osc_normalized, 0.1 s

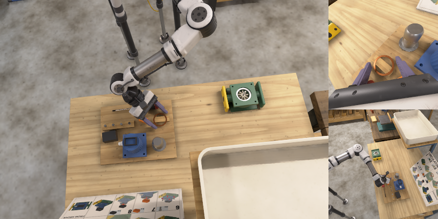R 752 -223 32, 60 35 -72, 51 -86 0, 68. Base. Camera 1072 -254 995, -34 6 -94, 43 90 -9

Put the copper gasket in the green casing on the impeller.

[-0.001, -0.002, -0.002, 0.003, -0.003, 0.005, 0.50, 0.000, 0.000, 0.000]
